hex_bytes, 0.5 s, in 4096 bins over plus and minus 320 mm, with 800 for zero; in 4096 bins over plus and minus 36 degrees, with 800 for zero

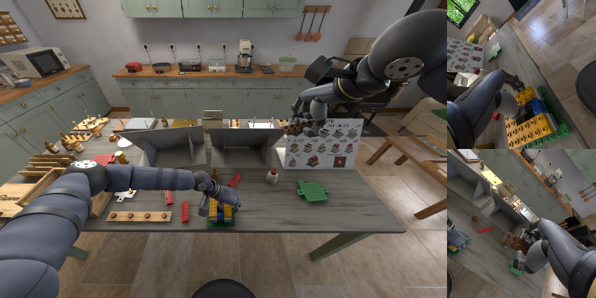R 205 231 325, 0 100 -1, -14 1 99, 16, tips 17 25 107, 18 67 108, 6 45 62, -10 43 56, -22 42 51. L 21 642 298, 0 100 0, -100 0 0, 28, tips 15 -23 125, 23 -66 125, 7 -66 125, -10 -43 56, -22 -41 51. Base. Head 0 43. Camera 711, 0 68 73, 100 0 0

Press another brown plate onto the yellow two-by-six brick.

800800800800800800FD88078047FC8008008008008008008008008008008008007FD81C72F8067FE7458D37FF82E7FB8027C68017FF7C680280180881A80280E810800800800800800
